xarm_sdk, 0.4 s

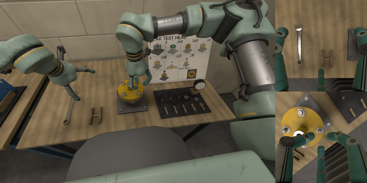R 440 -65 1014, 4 -11 -99, -95 -30 0, 32, tips 0 -24 147, 20 12 146, -21 12 146. L 478 216 1030, 48 0 -88, 43 -87 23, 142, tips 0 82 147, 71 -41 147, -71 -41 147. Base. Head -8 52. Camera 101 -9 1387, 61 -9 -79, -14 -99 0
right.set_servo_cartesian([439.8, -65.0, 1013.7, -179.8, -6.8, -72.5])
right.set_gripper_position(189)
right.move_thumb(0.0, -24.2, 146.7)
right.move_index(20.5, 11.6, 146.3)
right.move_middle(-20.7, 11.7, 146.3)
left.set_servo_cartesian([478.3, 215.6, 1029.5, 165.1, -24.5, 32.7])
left.set_gripper_position(850)
left.move_thumb(0.0, 81.8, 146.8)
left.move_index(70.6, -41.0, 146.6)
left.move_middle(-71.1, -40.9, 146.7)
base.move(0.0, 0.0, 0.0)
head.move(-8.2, 51.6)

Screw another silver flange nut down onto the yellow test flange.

right.set_servo_cartesian([439.1, -121.8, 1003.3, -181.8, -11.7, -53.8])
right.set_gripper_position(188)
right.move_thumb(0.0, -24.1, 146.7)
right.move_index(20.5, 11.8, 146.2)
right.move_middle(-20.9, 11.7, 146.2)
left.set_servo_cartesian([478.1, 215.5, 1029.7, 165.0, -24.4, 32.7])
left.set_gripper_position(848)
left.move_thumb(0.0, 81.6, 147.3)
left.move_index(70.5, -40.9, 146.6)
left.move_middle(-70.4, -41.2, 146.4)
base.move(0.0, 0.1, 0.0)
